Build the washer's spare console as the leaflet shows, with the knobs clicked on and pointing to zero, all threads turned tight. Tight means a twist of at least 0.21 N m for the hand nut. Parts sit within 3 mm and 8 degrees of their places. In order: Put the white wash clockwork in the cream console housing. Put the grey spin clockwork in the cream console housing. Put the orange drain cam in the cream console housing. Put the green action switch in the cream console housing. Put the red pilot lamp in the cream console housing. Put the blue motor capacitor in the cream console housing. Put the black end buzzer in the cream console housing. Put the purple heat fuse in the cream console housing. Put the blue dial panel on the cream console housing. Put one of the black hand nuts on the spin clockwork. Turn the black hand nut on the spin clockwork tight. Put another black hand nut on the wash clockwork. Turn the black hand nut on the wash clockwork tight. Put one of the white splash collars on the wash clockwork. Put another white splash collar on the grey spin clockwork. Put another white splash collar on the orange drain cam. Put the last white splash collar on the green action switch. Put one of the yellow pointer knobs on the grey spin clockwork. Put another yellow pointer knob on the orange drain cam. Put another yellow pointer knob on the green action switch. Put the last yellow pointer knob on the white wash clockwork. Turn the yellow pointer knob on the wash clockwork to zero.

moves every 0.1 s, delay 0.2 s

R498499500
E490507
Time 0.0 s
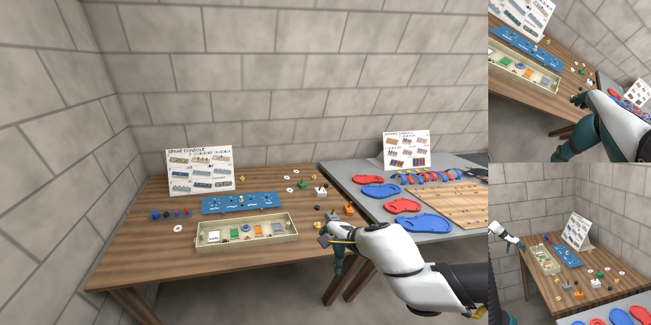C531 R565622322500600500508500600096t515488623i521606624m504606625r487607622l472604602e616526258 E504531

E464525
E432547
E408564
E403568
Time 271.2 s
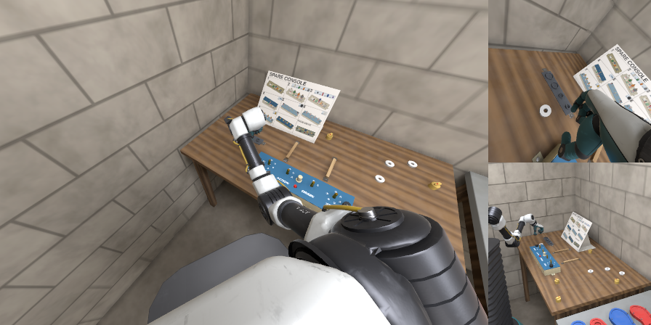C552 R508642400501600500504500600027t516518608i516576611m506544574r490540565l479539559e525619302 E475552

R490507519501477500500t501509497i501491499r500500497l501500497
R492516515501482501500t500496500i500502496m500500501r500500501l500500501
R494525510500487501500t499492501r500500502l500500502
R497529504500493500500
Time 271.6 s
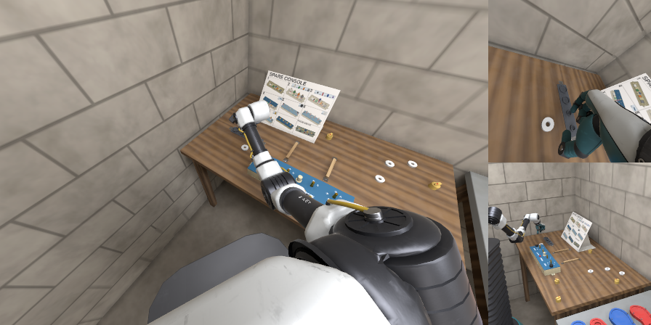C552 R503644410501600500467500594020t517523606i516573612m506544571r490540564l479539557e527612311 E475552

R500526500l500500501
R500517498
hold
hold
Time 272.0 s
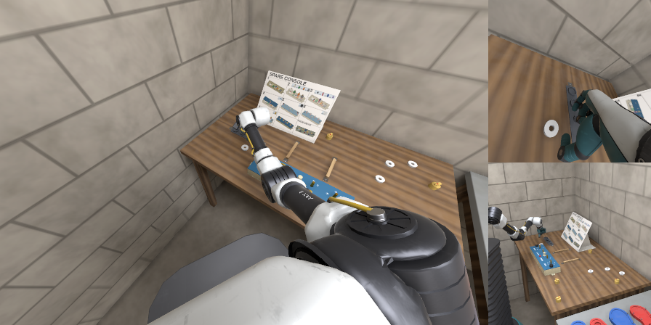C552 R502655413500600500456501590030t516515607i516578608m506543574r490540566l479539559e527609313 E475552

hold
hold
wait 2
R499511499
R499525499
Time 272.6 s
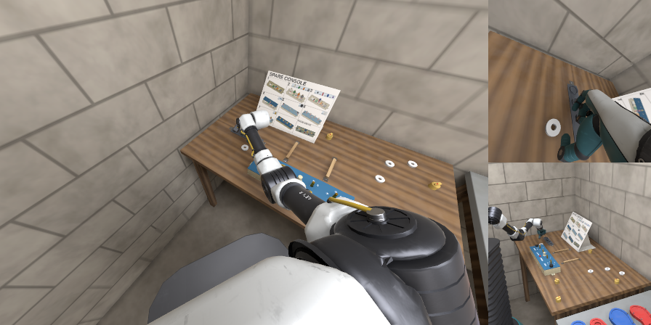C552 R502657413500600500456500590031t516515607i516578608m506543574r490540566l479539560e527609313 E475552

R499535499
R499534499
R499529498
R499521498
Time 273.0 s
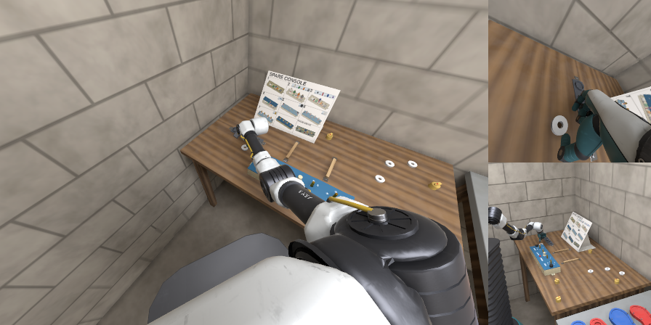C552 R501669413500600500456501590031t516515607i516578608m506543574r490540566l479539560e525608314 E475552

R499511498
hold
hold
hold
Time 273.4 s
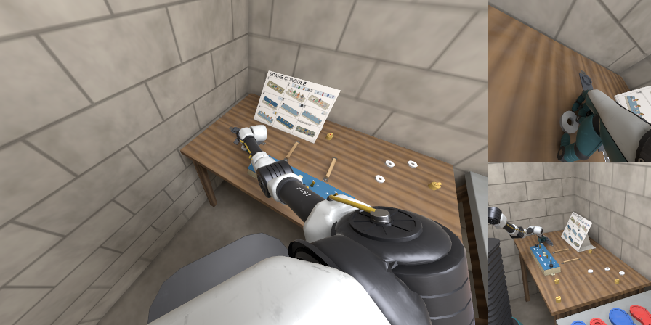C552 R501677413500600500456500590031t516515607i516578608m506543574r490540566l479539560e523606316 E475552

R500498499
hold
R500499499
hold
Rt501505499i501495500
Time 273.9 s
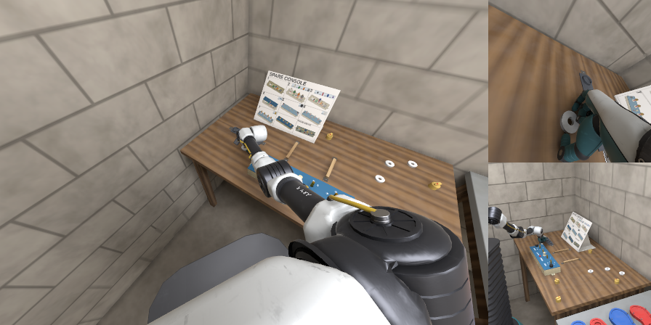C552 R501677413500600500456500590031t516515607i516578608m506543574r490540566l479539560e523605316 E475552

R500499498
Ri500495499
Rt500504500i500495500
Rt500501500i500499500
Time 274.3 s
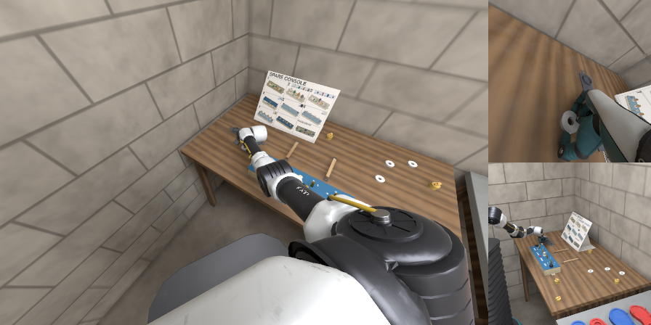C552 R501677413500600500456500590025t516519607i517575608m506543574r490540566l479539560e523605317 E475552

Ri500498499m500500499l500500499
R499499498t500502499i500497499m500500497r500500497l501500497
hold
Rt500504499i500495499m500500497r500500497l501500497
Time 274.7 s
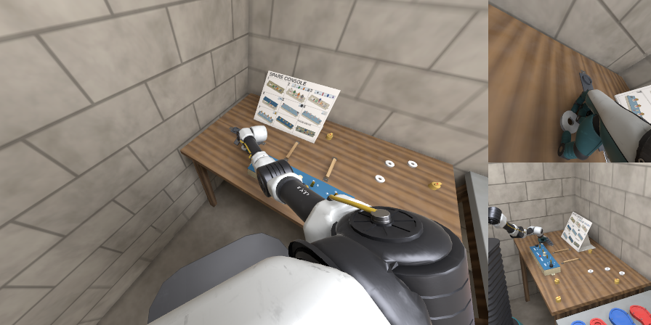C552 R501678413500600500456500590023t516520607i517573607m506544574r490540566l478539559e523605317 E475552

R500499498i501495499m500500497r500500497l500500498
Rm500500497l500500498
Rm500500497r500500497l500500498
Rm500500497l500501498
hold
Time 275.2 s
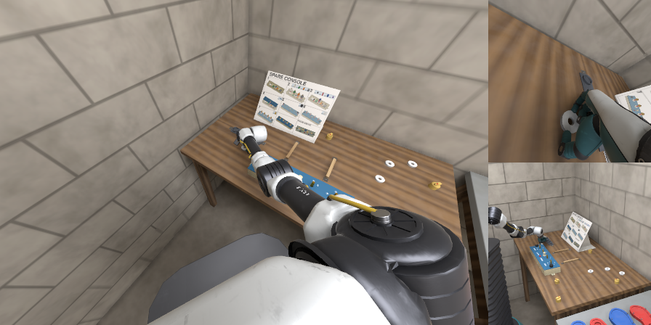C552 R501678413500600500456500590022t516520606i517572607m506544569r490540561l479539555e523605317 E475552

Rm500501497r499501499l500501499
hold
hold
R500491498r500501499l500501499
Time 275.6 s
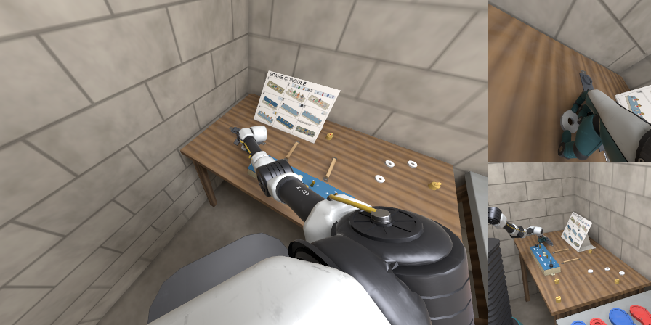C552 R501678413500600500456500590022t516521606i517572607m506544565r490541559l478540553e523605317 E475552

R500484498
R499477499
R499473499
R500464499
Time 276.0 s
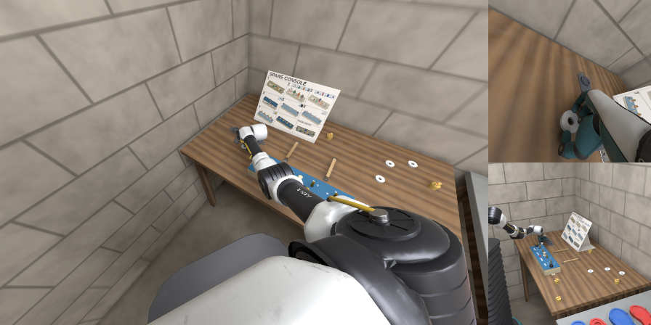C552 R501674413500600500456500590023t516521607i517572607m506545564r490542558l478541552e524607315 E475552

R500456499
R500448498
R502448495
R511455485
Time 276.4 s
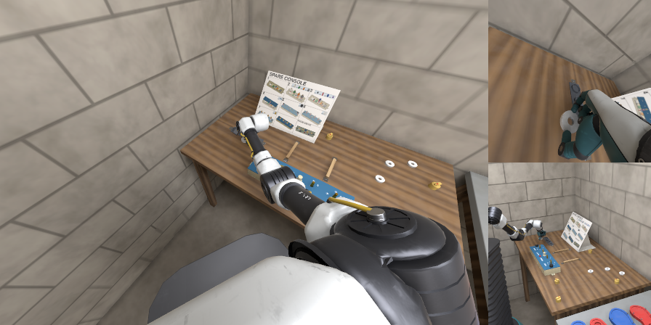C552 R501659413500600500456500590023t516521607i517572607m506545564r490542558l478542552e526609313 E475552

R520467472
R528482462
R532493457
R533499456499500501500
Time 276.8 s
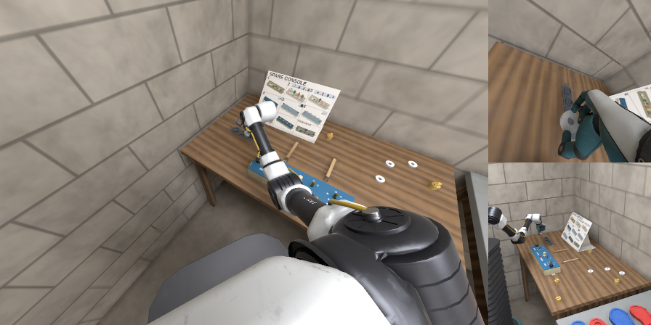C552 R506644407500600501456500590023t516521607i517572607m506545564r490542558l478542552e532613310 E475552

R532500456
R532500456
R530499458
R525499465
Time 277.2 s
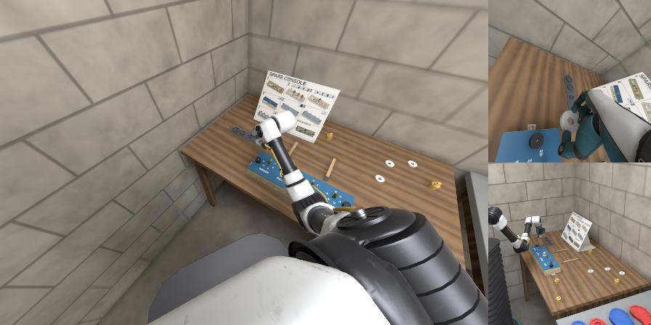C552 R521642388500600501456499590023t516521607i517572607m506545564r490542558l478542552e551622297 E475552

R519499473
R510499485
hold
hold
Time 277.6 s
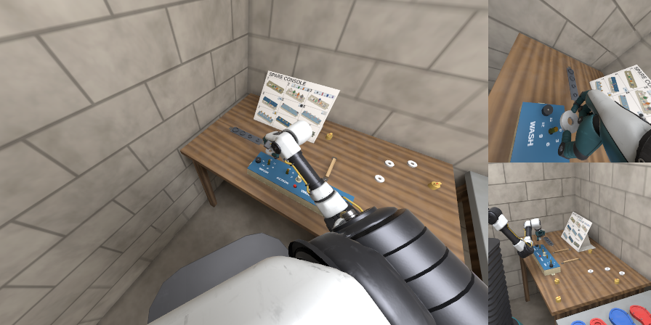C552 R530642376500600500456499590023t516521607i517572607m506545564r490542558l478542552e573620286 E475552

hold
hold
hold
hold
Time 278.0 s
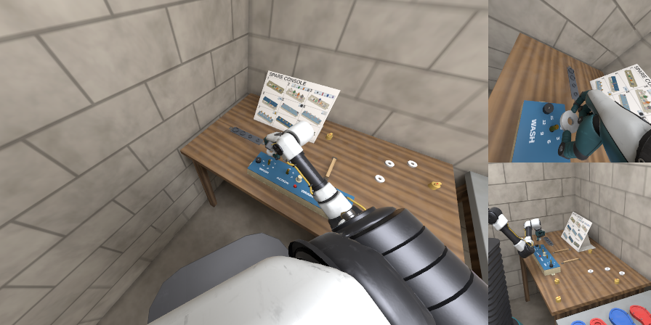C552 R531642374499600500456500590023t516521607i517572607m506545564r490542558l478542552e576619285 E475552

hold
hold
hold
Rt501504499i500496500r500501499
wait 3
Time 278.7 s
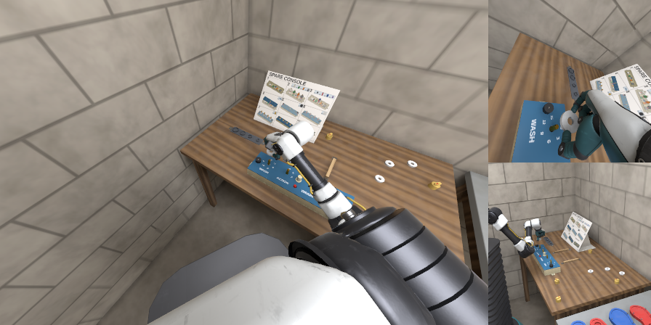C552 R531642374500600500456500590023t517521607i517572608m506545564r490542557l478542552e576619285 E475552

hold
hold
R498499500
hold
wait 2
